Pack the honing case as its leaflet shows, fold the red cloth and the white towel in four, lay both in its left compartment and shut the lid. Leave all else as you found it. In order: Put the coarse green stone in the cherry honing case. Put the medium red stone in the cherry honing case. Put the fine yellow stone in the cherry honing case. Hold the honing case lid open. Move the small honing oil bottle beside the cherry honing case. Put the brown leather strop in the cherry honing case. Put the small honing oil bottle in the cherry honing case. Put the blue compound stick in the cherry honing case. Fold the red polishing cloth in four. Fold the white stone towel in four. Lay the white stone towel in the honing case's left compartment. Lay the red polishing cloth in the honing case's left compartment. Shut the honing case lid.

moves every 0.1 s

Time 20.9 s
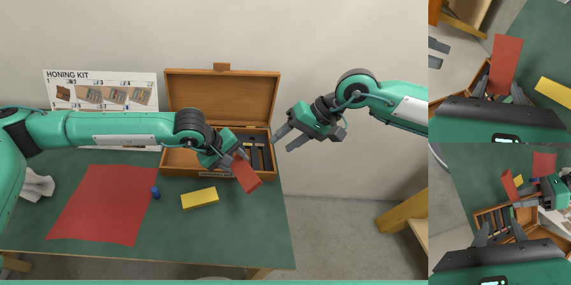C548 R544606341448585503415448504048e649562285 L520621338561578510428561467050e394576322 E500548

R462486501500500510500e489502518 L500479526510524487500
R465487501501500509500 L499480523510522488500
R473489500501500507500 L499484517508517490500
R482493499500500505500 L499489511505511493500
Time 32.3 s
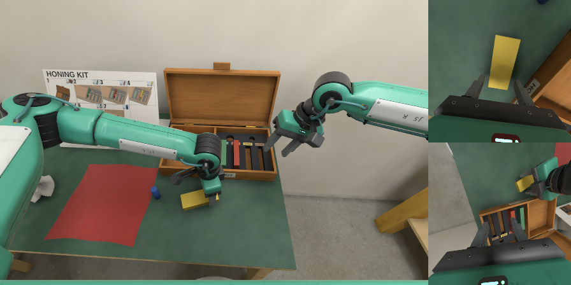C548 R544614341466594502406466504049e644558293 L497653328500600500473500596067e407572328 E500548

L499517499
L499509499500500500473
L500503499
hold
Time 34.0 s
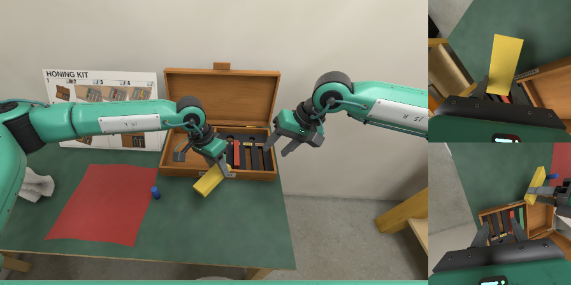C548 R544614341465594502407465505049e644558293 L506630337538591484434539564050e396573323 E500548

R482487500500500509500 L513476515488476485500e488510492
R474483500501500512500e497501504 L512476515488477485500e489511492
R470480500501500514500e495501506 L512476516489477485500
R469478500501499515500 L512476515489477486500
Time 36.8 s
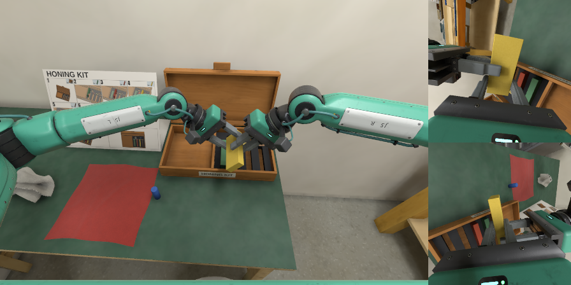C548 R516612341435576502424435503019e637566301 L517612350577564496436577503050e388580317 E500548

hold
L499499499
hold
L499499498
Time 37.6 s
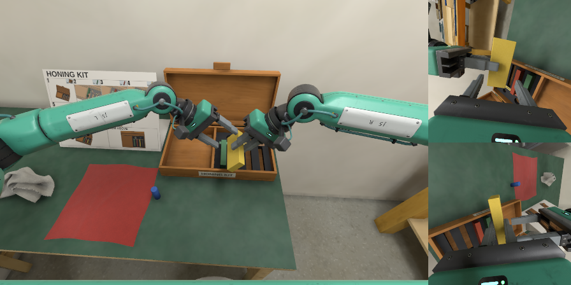C548 R517613342438579502421438503019e636565302 L508608350575566496434575503069e383578315 E500548

R512515518500500484500 L450491498500500506500e470483481
R518521526499501477500 L445499497501500509497e469484478
R522524530499501473500 L443504497501500510500e471489476
R525525531499500472500 L443505496500501510496e472489475
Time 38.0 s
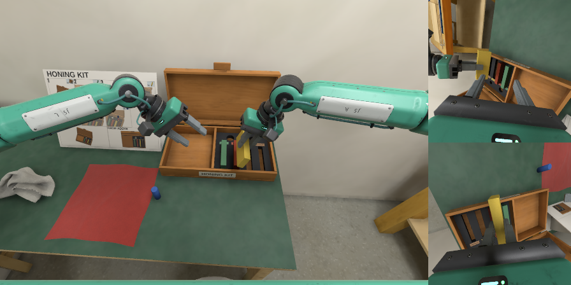C548 R525624353468595502405468504019e628560310 L485608349566575497425567503060e370572305 E500548

R524525530499500473500 L442505495500501511500
R521524526499501476500 L443505495501500511497
R515525517500500482500 L442506496501500511500
R509526509500500490500 L443505496500500511497
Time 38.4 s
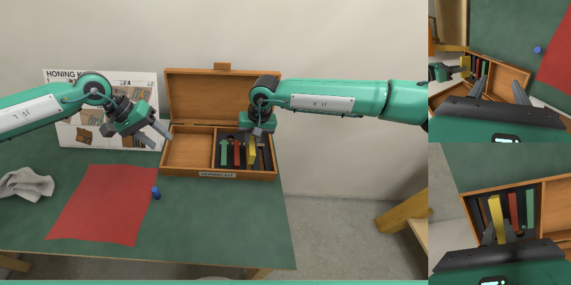C548 R533635363498600500400498504019e616558319 L460610347554584498416554504054e358567293 E500548

R505525503500500496500 L443505496500500512500
R503520501 L443505496501500512497e484490475
R501512499 L445505496501500511500e485491475
R500505499 L448504496500500510500e488491479
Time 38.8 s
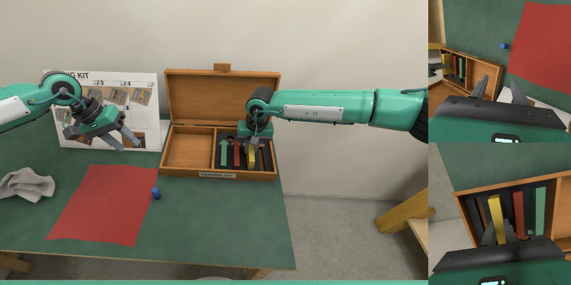C548 R534643364500600500400500504019e613562321 L436613346540592499408540504052e350564280 E500548

L461503498500500507500
L475501499500500505500
R501497499 L489500499
hold
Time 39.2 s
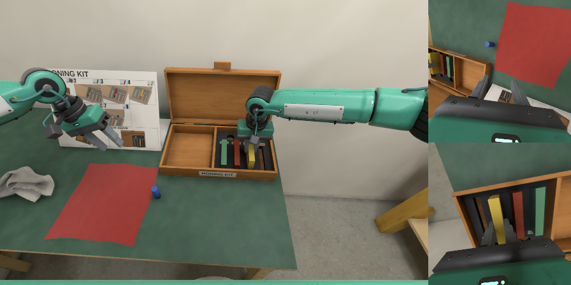C548 R534642364500600500400500504019e613562321 L426613346535594498406535504052e348561275 E500548

hold
hold
L501499498
hold
R501498499
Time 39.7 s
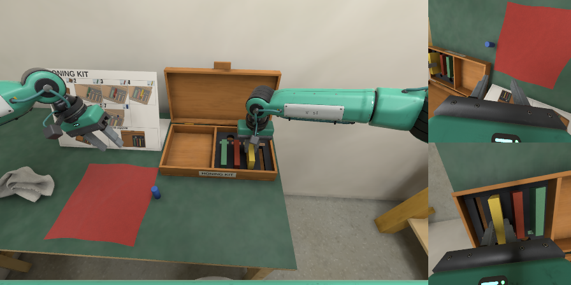C548 R534642364500600500400500504019e613562321 L426613346535594498406535504052e348561275 E500548

R502497498 L502499499
hold
R501498499
hold
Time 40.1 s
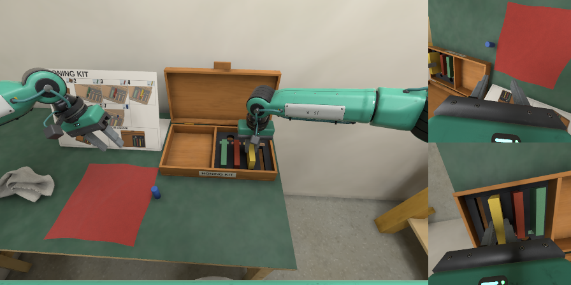C548 R534642364500600500400500504019e614562321 L426613346535594498406535504052e348561275 E500548

hold
R501499499
R501501499
R500503499500501500500
R500504499
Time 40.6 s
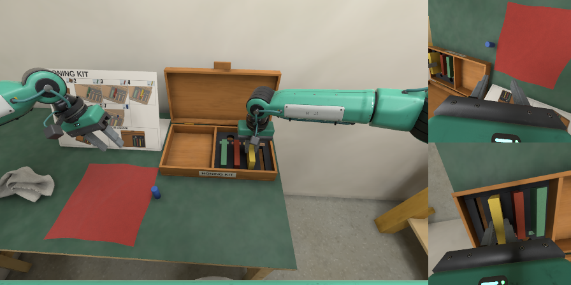C548 R534643364500600500400500505019e613562321 L426613346535594498406535504052e348561275 E500548

R500504499
R501503499
R501503499
R501503499
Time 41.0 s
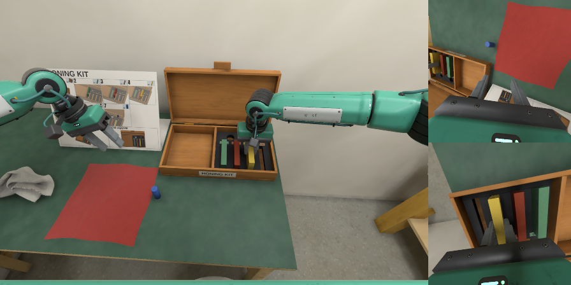C548 R534645364500600500400500505019e613563321 L426613346535594498406535504052e348561275 E500548

R501504499
R501504499
R500504499
R500503499
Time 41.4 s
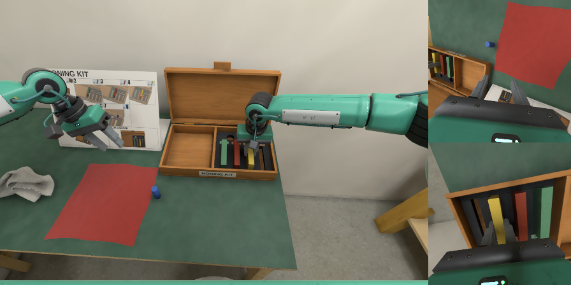C548 R534647364500600500400500505019e613565321 L426613346535594498406535504052e348561275 E500548

R501503499
R501503499500500500500
R501504499
R501504499
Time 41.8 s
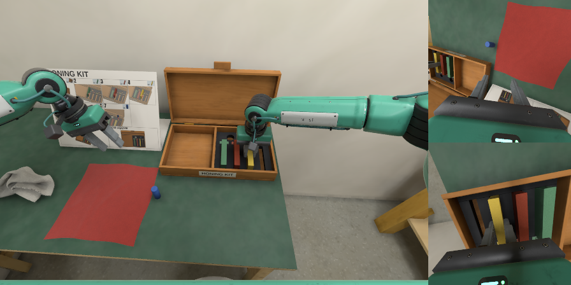C548 R534649364500600500400500505019e612566321 L426613346535594498406535504052e348561275 E500548

R501503499
L501499499
hold
R501500500
R501500499
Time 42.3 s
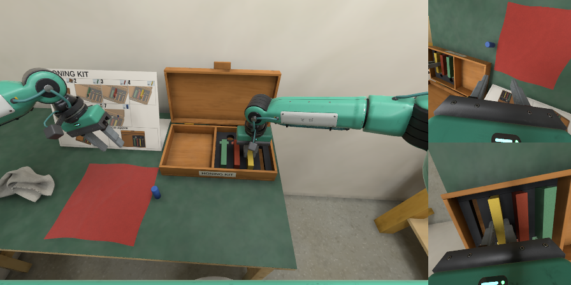C548 R534649364500600500400500505019e612566321 L426613346535594498406535504052e348561276 E500548

hold
hold
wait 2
R501500499500500500512
R501500498
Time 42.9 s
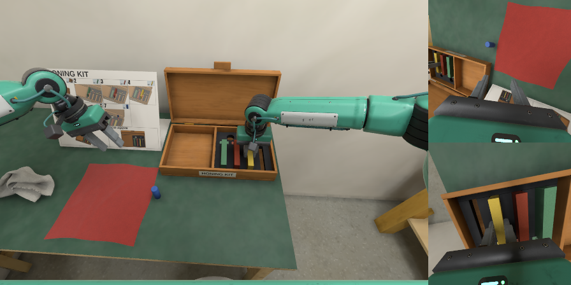C548 R534649364500600500400500505020e612566321 L426613346535594498406535504052e348561275 E500548

hold
hold
hold
R501494499 L505498501
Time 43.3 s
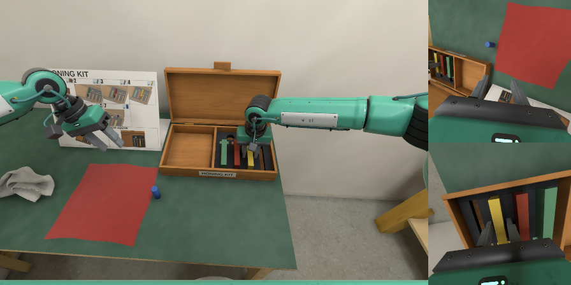C548 R534650364500600500400500505031e612566321 L427613346535594498406535504052e348561275 E500548

R501488499 L512495503501500501503
R502478499500500500503 L523490508501500503500
R504469497500500501512 L534486512502499504504
R510465493500500502500 L544483516503499505500
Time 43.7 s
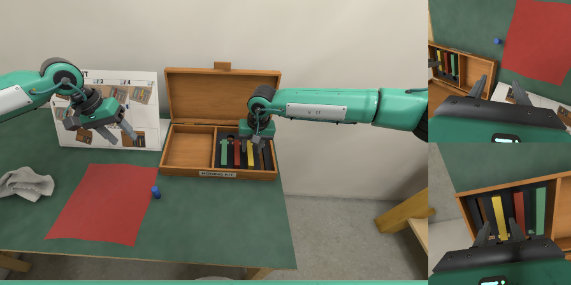C548 R535639363499600500400499505043e615562320 L438609350531595501405531504059e352561284 E500548

R520470488500499503506 L547482517503499505504
R529476483500499504500 L549481518503499505500e534490546
R535481480500499505500 L549481518503499505504e536487544
R537484478500499506500 L548481517503500505500e539487541
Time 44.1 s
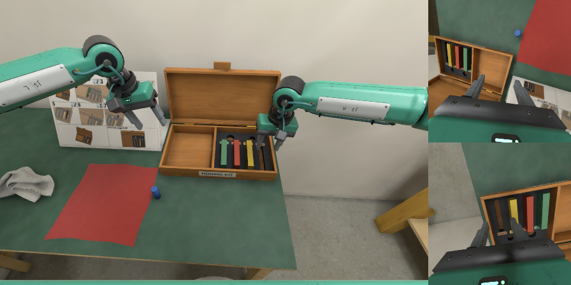C548 R547630356493600500400493504049e628557311 L458601358523597505403523504067e366557303 E500548

R537487477500500506500 L547482517503499505504e541488538
R537488477500500506500 L547482517503499504500e546487537
R538487477500499506500 L547482518503499504504e547485533
R537487478500499506500 L546482518503499505500
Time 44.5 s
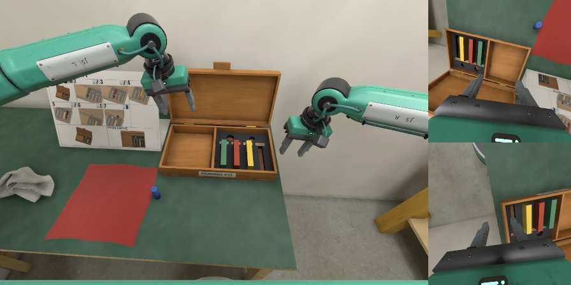C548 R563624347484599501401484503049e644556293 L478594367516598509401516503075e384550318 E500548

R537488477499499505500 L546482517503499505504
R537487478500499505500e525497456 L546481517503500504500
R537487477500499506500 L545482517503499504504
R537487477500499506500 L546481518503499505500
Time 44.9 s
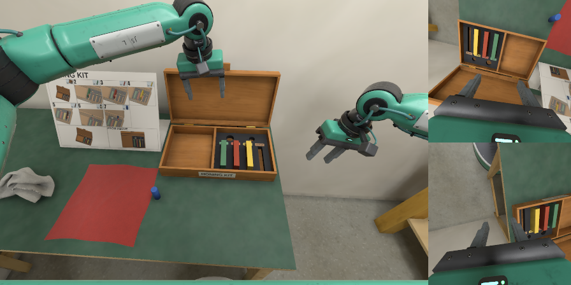C548 R579620338475597500403475502049e656557272 L498587374509599512400509502083e406544328 E500548

R536488477500499506500 L546482518503499505504
R535487478500499505500 L545482518504500504500
R534487479500499505500 L542482516504500504500
R527489482500500504500 L534485513503499503500
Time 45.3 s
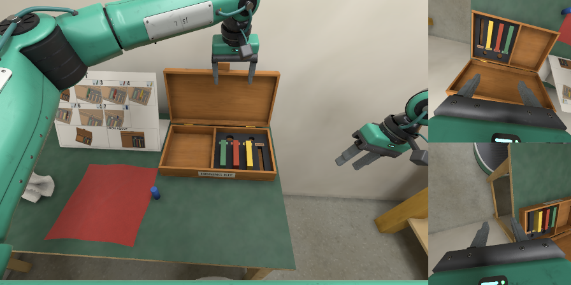C548 R594615329468595500405468500049e661557252 L517580382502599516400502502087e430538332 E500548

R519492487500500503500 L524489509502499502500
R509496493 L511494505501500501500
R502498498 L502497502
hold
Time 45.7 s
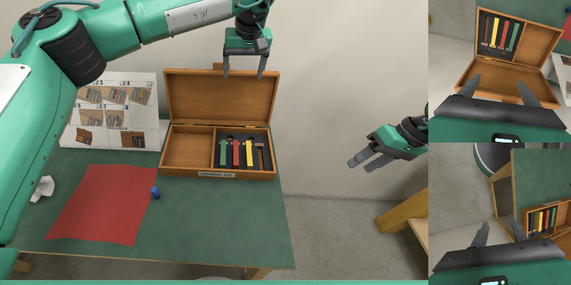C548 R598614327466594500406466500049e662557245 L522578384500599517400500502087e439536332 E500548

hold
hold
hold
hold
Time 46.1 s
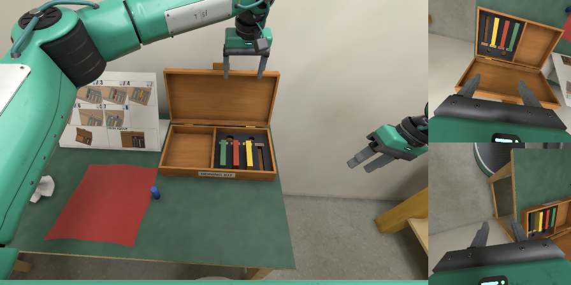C548 R598614327466594500406466500049e662557245 L522578384500598517400500502087e439536332 E500548

R498499499 L498499499
L497499499
hold
hold
L499499499
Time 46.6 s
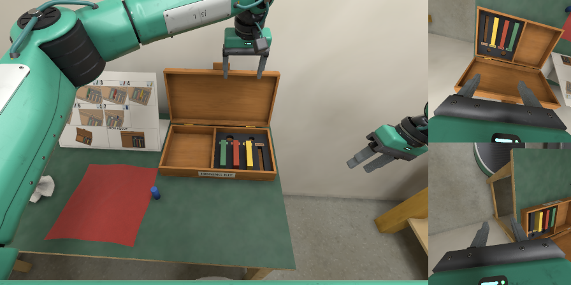C548 R598614327466594500406466500049e662557245 L521578384501598517400500502087e439536332 E500548

B503504499
B510514496
B520527492
B527537490
